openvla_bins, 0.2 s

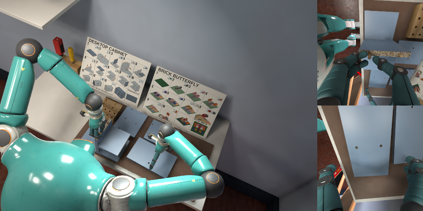R 3 250 1294, -14 57 81, 47 -68 56, 126, tips 0 -87 138, 12 86 139, -12 86 139. L -284 130 1213, -7 62 78, 41 -70 59, 10, tips 0 14 145, 12 -14 147, -12 -11 146. Base. Camera 1284, 13 -58 -80

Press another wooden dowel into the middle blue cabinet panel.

128 128 128 128 128 128 255 128 128 128 128 128 128 128 128 128 129 124 125 128 128 128 25 128 128 128 128 128 128 128 128 128 128 128 128
